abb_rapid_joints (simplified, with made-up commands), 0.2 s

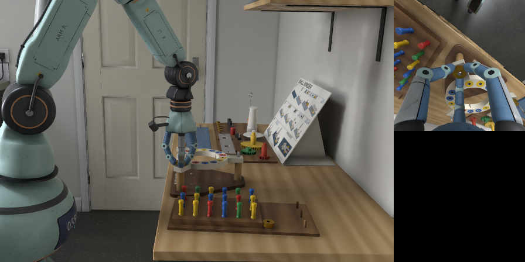R joints -22 12 126 -7 33 -68, 333 139 102, 0 0 -100, -8 100 0, 21, tips 0 -18 146, 16 8 146, -16 10 147. Torso joints 243. Base. Camera 350 -990 485, 2 97 -25, 100 -2 2
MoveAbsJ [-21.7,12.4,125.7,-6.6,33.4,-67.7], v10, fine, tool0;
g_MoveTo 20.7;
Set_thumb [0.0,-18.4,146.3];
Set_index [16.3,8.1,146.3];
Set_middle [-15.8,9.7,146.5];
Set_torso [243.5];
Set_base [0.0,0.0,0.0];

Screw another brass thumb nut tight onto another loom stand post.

MoveAbsJ [-21.7,12.4,125.6,-6.5,33.6,-41.9], v10, fine, tool0;
g_MoveTo 5.8;
Set_thumb [0.0,-1.6,138.3];
Set_index [-4.4,-1.1,134.4];
Set_middle [3.3,-3.1,134.5];
Set_base [0.1,0.0,0.0];
